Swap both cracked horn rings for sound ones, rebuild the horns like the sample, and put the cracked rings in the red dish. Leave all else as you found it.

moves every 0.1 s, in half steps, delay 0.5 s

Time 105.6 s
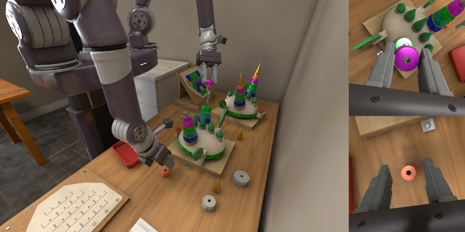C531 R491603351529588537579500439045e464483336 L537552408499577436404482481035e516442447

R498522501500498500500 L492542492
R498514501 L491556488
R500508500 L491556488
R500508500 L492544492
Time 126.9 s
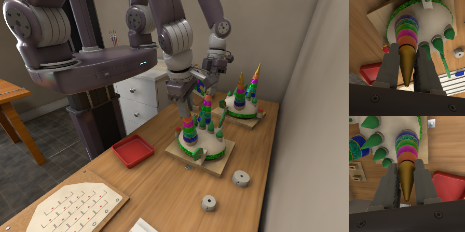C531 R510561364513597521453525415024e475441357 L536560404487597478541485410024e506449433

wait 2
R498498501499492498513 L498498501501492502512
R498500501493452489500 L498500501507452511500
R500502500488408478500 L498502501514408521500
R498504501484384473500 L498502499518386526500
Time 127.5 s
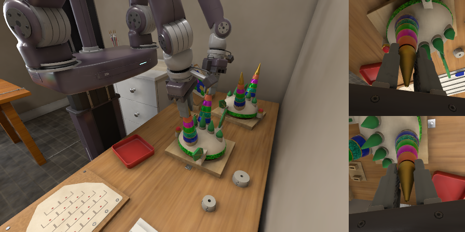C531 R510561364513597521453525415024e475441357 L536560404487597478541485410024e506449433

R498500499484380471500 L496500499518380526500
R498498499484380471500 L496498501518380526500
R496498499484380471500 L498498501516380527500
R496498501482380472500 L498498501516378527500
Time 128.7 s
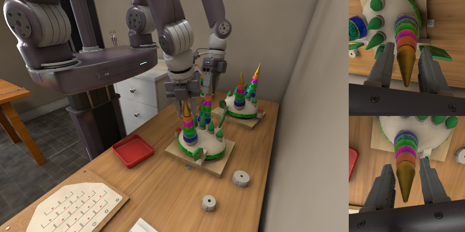C531 R511561364513597521599488494037e473443357 L536560404487597479563525574036e511445430

R498498499482382474500 L498498501516380527500
R498498499482380472500 L498496501518380526500
R498498501484380471500 L498496499518380526500
R496498499484380473500 L498496499516380527500
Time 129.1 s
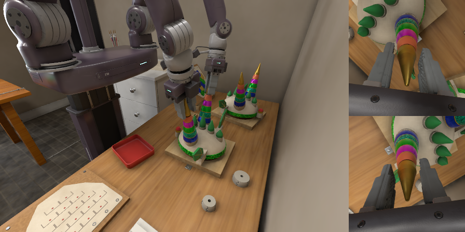C531 R511561364513597522564475572037e470444357 L536560404487597478479519596036e513444430

R496498499484380473500 L496498501516380527500
R498496499484380471500 L498498501518380526500
R498498501484382471500 L498498501518382526500
R498498501482382472500 L498498501516382527500
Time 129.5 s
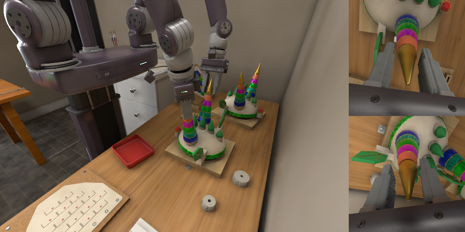C531 R511561364513597521481481596037e468445358 L537560404487597478411498546036e515442429

R498498501485396475464 L498498501515396523464
R498498501496476495500 L498498501504474505500
R498498499508564514500 L498498501491562484500
R498498501515612525500 L498500501485612475500
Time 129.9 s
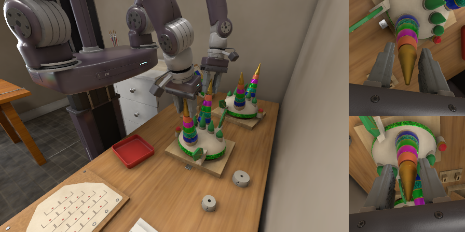C531 R511561363513597522412501548037e465447358 L537560404487597479410479462036e517441428

R500498500516620527500 L498500501484622473500
R500498500516622529500 L498500501482622472500
R500498500516620527500 L498500501482620474500
R502498499516620527500 L498500501484620473500
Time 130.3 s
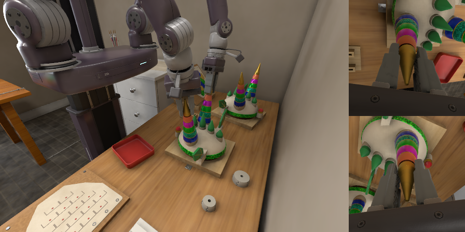C531 R510561364513597522401511508024e463448359 L536560404487597478436475427024e518441428

R501500498518620526500 L498500501484620473500
R501500498516620527500 L498500501484622473500
R501500498516620527500 L498500501484620473500
R503500497516620527500 L498500501484620473500
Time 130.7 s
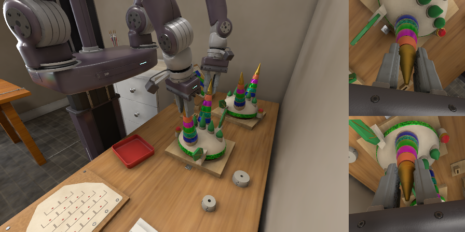C531 R510561364513597521442490581024e465446358 L536560404487597478401488505024e517441428

R503500495516622527500 L500500500484620473500
R503500495516622527500 L500500500484622473500
R501500496516622527500 L500500500484622473500
R501500496516620527500 L500500500484620473500
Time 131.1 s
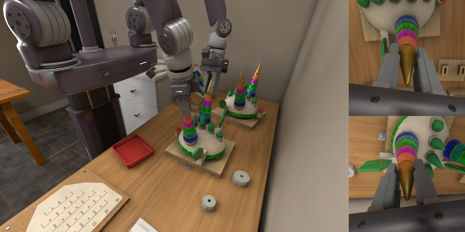C531 R510561364512597522526476594024e468445358 L536560404487597478440510579024e515442429

R500500494516620527500 L500500500484620471500
R500500494516620529500 L500500500484620471500
R498500494516622529500 L500500500484620471500
R498500494516620529500 L500500500484622471500
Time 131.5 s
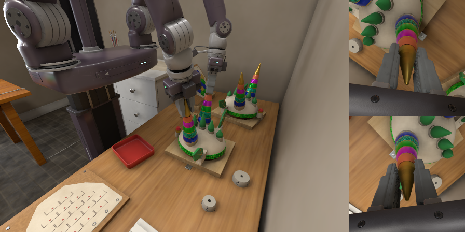C531 R510561364513597522591480536024e470444357 L536560404487597478524525594024e513444430

R498500494516620529500 L500500500484620471500
R499500496516620529500 L500500500484620471500
R497500497516620529500 L500500500484620473500
R497500497516620529500 L498500501484620473500
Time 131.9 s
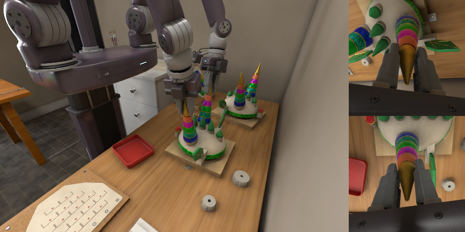C531 R511561364513597522587499452024e472442357 L536560404487597478590521538024e510445431

R497500497516612527500 L498500501484612473500
R498500499509572518500 L498500501489572484500
R498500499504528507500 L498500501496528493500
L498500501499506498500
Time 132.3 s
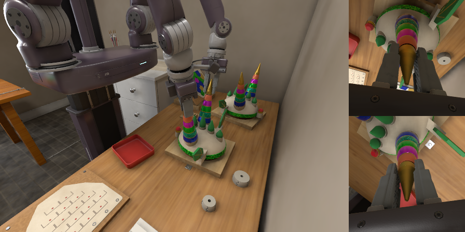C531 R511561364513597522518519404024e474442357 L536560404487597478588502453024e508447432

hold
R498500499498492499513 L498500501502492501512
R498500499493452489500 L498500501507450511500
R498500499488406478500 L498500501514406521500
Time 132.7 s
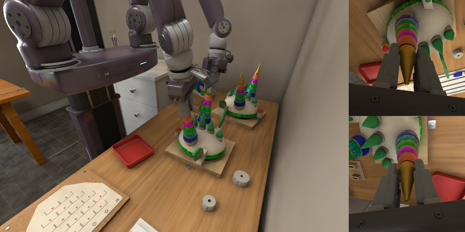C531 R511561364513597522454525415024e475441357 L536560404486597478542485410024e506448433

R498498501484384473500 L498498501518384526500
R496498501484380471500 L498496499518380526500
R496498501484380471500 L498498499516380527500
R496498499482380472500 L498498501516380527500
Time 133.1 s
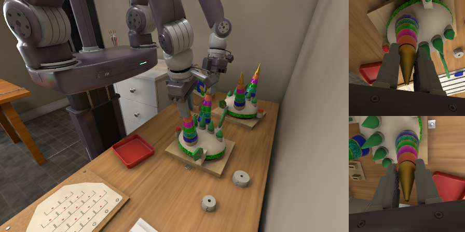C531 R511561364513597521458525413036e475441357 L536560404487597478546486412035e506448433

R498498501482380472500 L498498501518380526500
R498498501484380473500e498502499 L498498501518380526500
R498498501484380473500 L498498501516380527500
R498500499484380471500 L498498501516380527500
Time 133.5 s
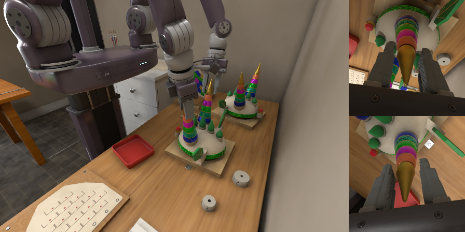C531 R511561364513597522540515409037e474442357 L537560404487597478596507474036e508447432

R496500499484380471500 L498498501516380527500
R496498499482380472500 L496498499516380529500
R496498501482380472500 L496498499518380528500
R498498501482380474500 L498498501518380526500
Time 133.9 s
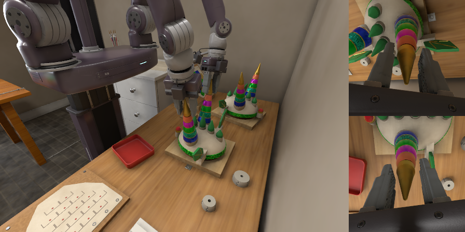C531 R511561364513597522596494472037e472442357 L537560404487597478578523557036e510445431

R498498501484380473500 L500498500518380526500
R498498501484380473500e496504499 L498500501516378527500e506498498
R498498501484380471500 L498500499516378527500
R498498501482380472500 L498498501516380527500
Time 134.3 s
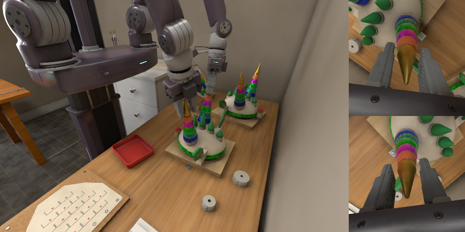C531 R511561364513597521580477556037e470443357 L536560404486597478502522597036e513443430

R496498499482380472500 L498498501518380526500
R496498499482380474500 L498498501518380526500
R498500499484380473500 L498498499518380526500
R498500501484380473500 L498498499516380527500
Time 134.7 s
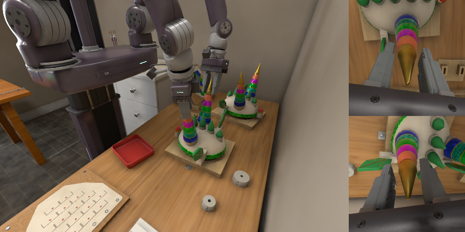C531 R511561364513597522504478597037e468445358 L537560404487597478423504564036e515442429

R498498501484380471500 L496498501516380527500
R496498501485396475464 L498498501515396523464
R498498501496476493500 L498498501504476505500
R498498501508564514500 L498500501492564486500
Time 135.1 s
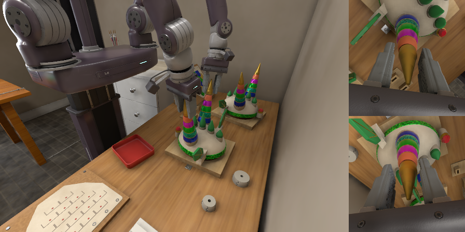C531 R511561364513597521425495566037e466446358 L537560404487597478403483483036e517441428

R498498501515612525500 L498500501485612475500
R500498500516620527500 L498500501484620471500
R500498500516620527500 L498500501484620471500
R500498500518620526500 L498500501484620473500
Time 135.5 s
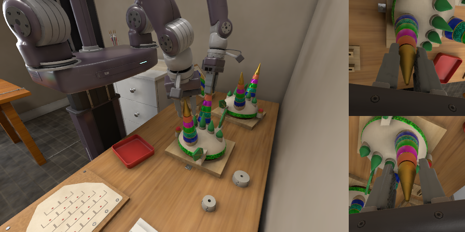C531 R511561364513597521401514496024e463448359 L536560404487597478446474420024e519441428

R502498499518620526500 L498500501484620473500
R501498498516620527500 L498500501482622474500
R501500498516620527500 L498500501482622474500
R501500498516620527500 L498500501484620473500
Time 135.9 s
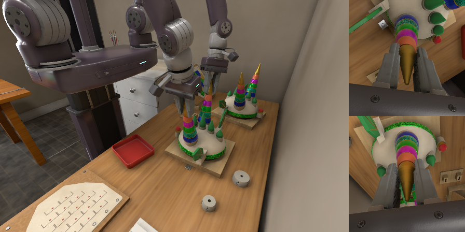C531 R510561364513597521425495566024e465447359 L536560404487597478403483483024e517441428

R503500497516622527500 L498500501484620473500
R503500495516622527500 L500500500484620473500
R503500495516620527500 L500500500484620473500
R501500496516620527500 L500500500484620473500
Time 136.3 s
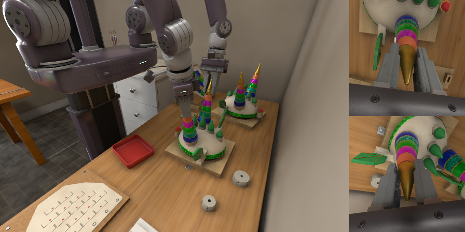C531 R510561364513597522504478597024e468445358 L536560404487597478424504565024e515442429

R501500496516620527500 L500500500484620471500
R500500494516620529500 L500500500484620471500
R500500494516620529500 L500500500484620471500
R498500494516622529500 L500500500484620471500
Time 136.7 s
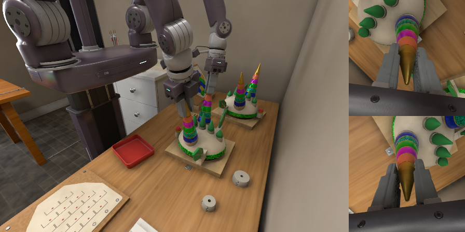C531 R510561364513597522580477555024e470444357 L536560404487597478502523597024e513444430

R498500494514622529500 L500500500484622471500
R498500494514620529500 L500500500484620473500
R496500495516620529500 L500500500484620473500
R497500497516620529500 L498500501484620473500
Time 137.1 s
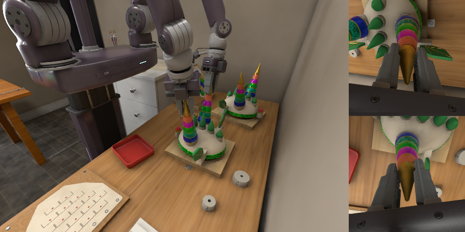C531 R510561364513597522596494472024e472443357 L536560404487597478579524557024e511445431

R497500497516620529500 L498500501484622471500
R497500497516612527500 L498500501485614475500
R498500499509572516500 L498500501489572484500
R498500499504528507500 L498500501496528493500
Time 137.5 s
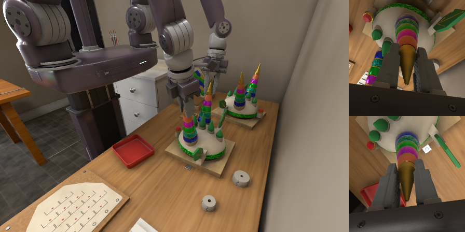C531 R511561364513597522539515409024e474442357 L536560404487597478596507474024e508447431

hold
hold
R498500499492452488513 L498500501507450511513
R498500499485404477500 L498500501514402521500
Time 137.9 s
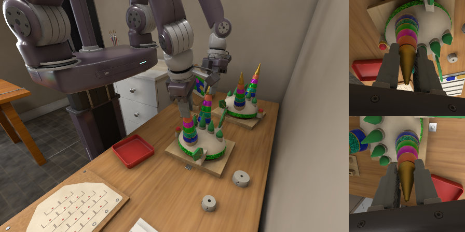C531 R511561364513597522459525413024e475441356 L536560404487597478546486412024e506449432

R498500499482380472500 L499498498518380526500
R498500499482378472500 L498498499518380528500
R497500497482378472500 L498498499518380526500
R497500497482376472500 L498498499518378526500
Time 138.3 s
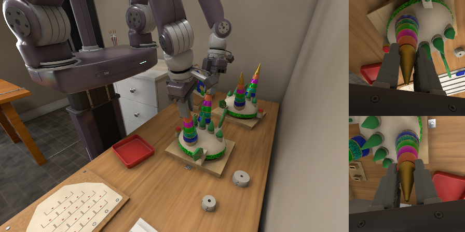C531 R511561364513597522456525414024e475441356 L536560404487597478543486411026e506449433

R496500499484378471500 L498498499516380527500
R496498501484380471500 L498498501516380527500
R496498501484380471500 L496498501516380527500
R498498501482380472500 L496498501518380526500
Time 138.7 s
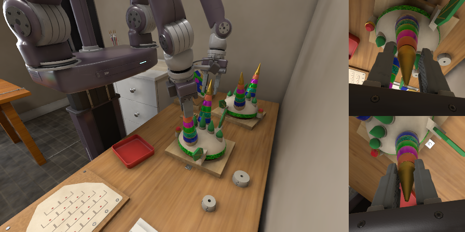C531 R511561364513597522538515409034e474442357 L537560404486597479596508473037e508447432

R498498501482380472500 L498498501518380526500
R498498499482380474500 L500498500516380527500
R498498499484380473500e498504499 L498498501516380527500e506498500
R498500501484380473500 L498498501516380527500
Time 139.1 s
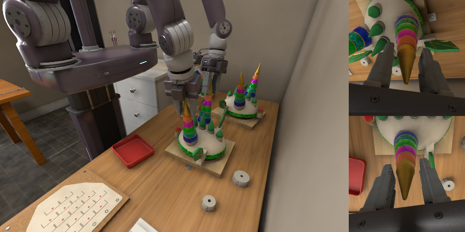C531 R511561364513597522596493472037e473443357 L537560404487597478578524557037e511446431

R496500501484380473500 L498498499518380526500
R496498501484380471500 L498498499518380526500
R496498499484380471500 L498498499516380527500
R496498499482380472500 L498498501516380527500
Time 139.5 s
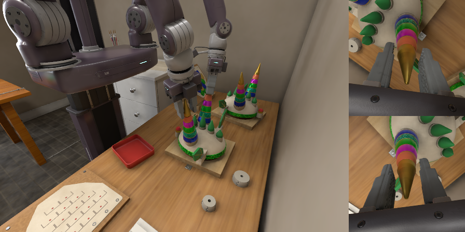C531 R511561364513597521580477556037e470444358 L537560404487597478501522597037e513444430

R498498501482380472500 L498498501516380527500
R498498501482380472500 L498498501518380526500
R498500501484380473500 L498500501518380526500
R498500501484380473500 L498500501516380527500
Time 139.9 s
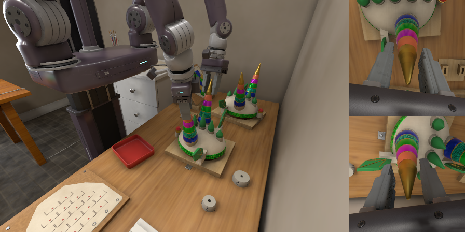C531 R511561364513597522503477597037e469445358 L537560404487597479424504564037e514443429

R498498499484380471500 L498498501516380527500
R498498499485396475464 L496498501515394523464
R498498501496476495500 L496498499504476505500
R498498501508564514500 L498498499492564486500
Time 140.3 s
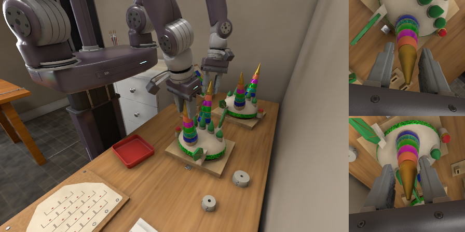C531 R511561364513597521425496566037e466447358 L537560404487597479403483483037e517442428

R498498501515612525500 L500498500485612475500
R500498500516622529500 L500498500482620472500
R500498500516622529500 L500498500482620472500
R502498499516622527500 L498498501484622473500
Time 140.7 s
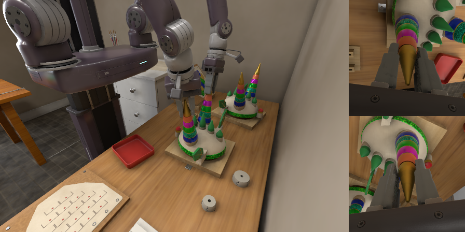C531 R511561364513597522401514496024e463449359 L536560404487597478446474420024e519441428

R502498499516622527500 L498498501484622473500
R502498499516622527500 L498498501482620474500
R504498499516622527500 L498498501482620474500
R503500497516622527500 L498498501484620473500
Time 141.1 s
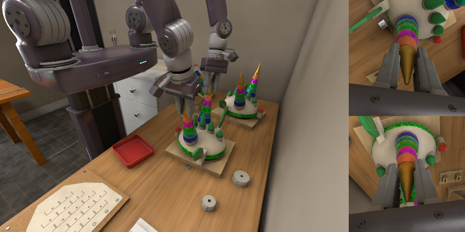C531 R510561364513597522425495566024e465447358 L536560404487597478403483483024e517442428

R503500497516622527500 L498500501484620473500
R503500495516622527500 L498500501484622473500
R503500495516622527500 L498500501484620473500
R503500495514622527500 L498500501484620473500
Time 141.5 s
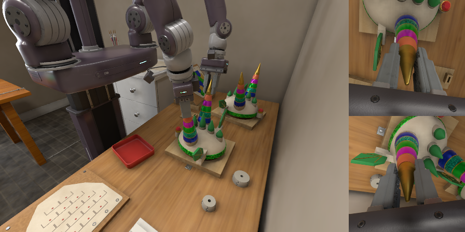C531 R510561364512597522504477597024e468446358 L536560404487597478424504565024e515443429

R502500493514620529500 L498500501484620473500
R500500494516620529500 L498500501484620473500
R500500494516622529500 L498500501484622473500
R500500494514622529500 L498500501484620473500
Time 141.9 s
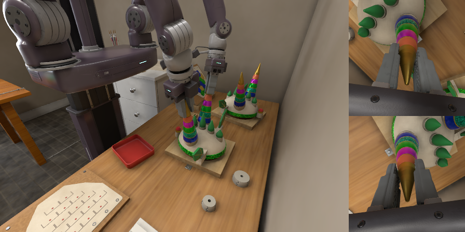C531 R510561365513597522580477555024e470444357 L536560404487597478502523597024e513444430

R498502494514622529500 L498500501484620473500
R498502494516620529500 L498500501484620473500
R496502495516620529500 L498500501484620471500
R496500495516622529500 L498500501484620473500
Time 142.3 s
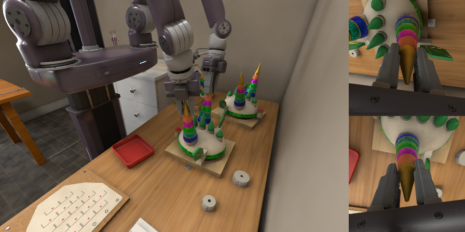C531 R511561365513597523596494472024e472443357 L536560404487597478579524557024e511446431

R497500497516622529500 L498500501484620473500
R495500497516612527500 L500500500484612473500
R496500499509572518500 L500500500489574484500
R496500499504528507500
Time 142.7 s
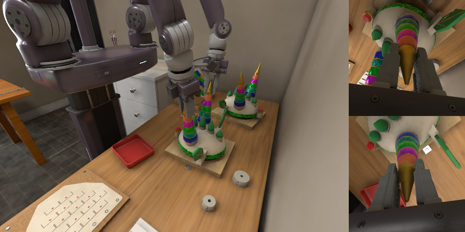C531 R511561364513597522540515410024e474442357 L536560404487597478596507474024e508447431

L500500500499504498500
hold
hold
L498498501500500500500
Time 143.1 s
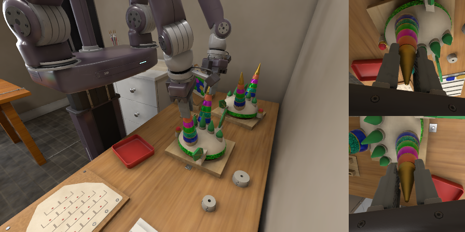C531 R511561364513597522459525413024e475442356 L536560404487597478546487412024e506449432

hold
hold
hold
L498498501500500500500
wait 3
